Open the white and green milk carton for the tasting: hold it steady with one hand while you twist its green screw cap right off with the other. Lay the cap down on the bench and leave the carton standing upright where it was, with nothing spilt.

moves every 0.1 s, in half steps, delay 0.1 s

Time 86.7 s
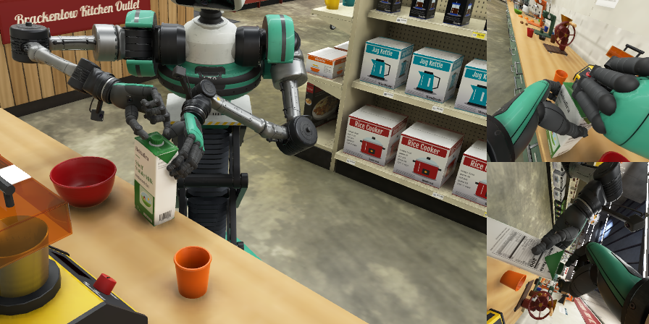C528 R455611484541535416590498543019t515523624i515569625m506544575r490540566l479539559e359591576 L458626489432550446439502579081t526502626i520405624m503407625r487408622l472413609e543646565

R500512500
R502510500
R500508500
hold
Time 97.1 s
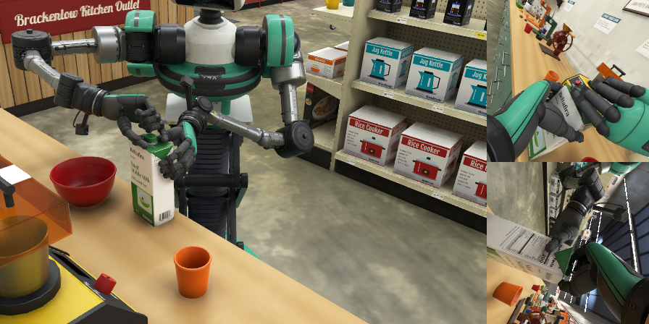C528 R454616484558534426579497561019t515523625i515571626m507544574r491540566l478539560e361594572 L454624489424521438437501577084t515506625i521407626m505407626r488407622l472407608e542653572

hold
R497504503
R497508505
R497506503
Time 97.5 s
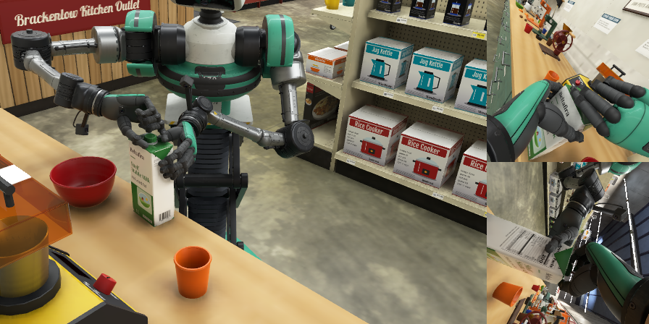C528 R454616485558534426579497561019t515523625i515571626m507544574r491540566l478539560e361594572 L454624489424521438437501577084t515506625i521407626m505407626r488407622l472407608e542653572

hold
hold
R500502500
Rt501503500i500496500
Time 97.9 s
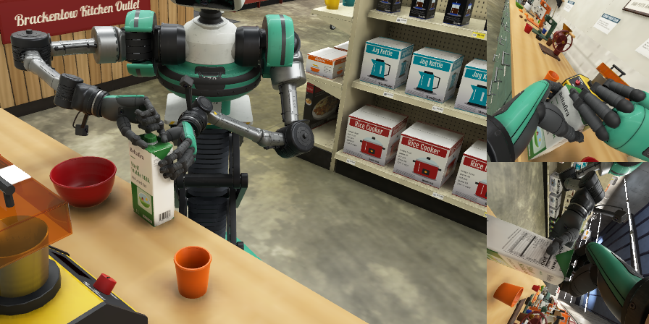C528 R454616485558534426579497561019t514523625i515571626m507544574r491540566l478539560e361595573 L454624489424521438437501577084t515506625i521407626m505407626r488407622l472407608e542653572

Rt501509500i500491500
Rt501513500i501487500
R500502498t502509498i501491498
Rt504525491i504475490m500500497r499501498l501501498
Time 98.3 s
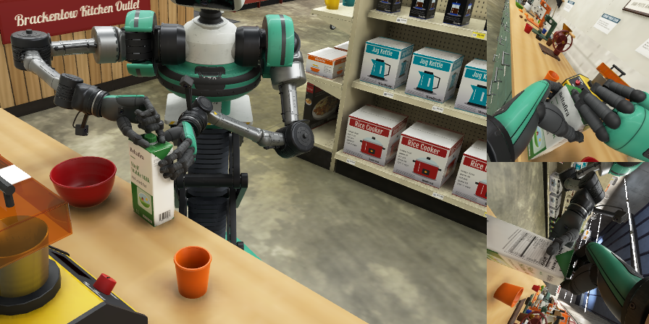C528 R454616485558534426579497561012t513527625i515566626m507544574r491540566l478539560e361595573 L454624489424521438437501577084t515506625i521407626m505407626r488407622l472407608e542653572

Rt506537481i507464480r500500497
Rt507539479i508464478m500500497r500500497l501500497
Rm500500497r500500497l501500497
Rt506534482i507469481m500500497r500500497
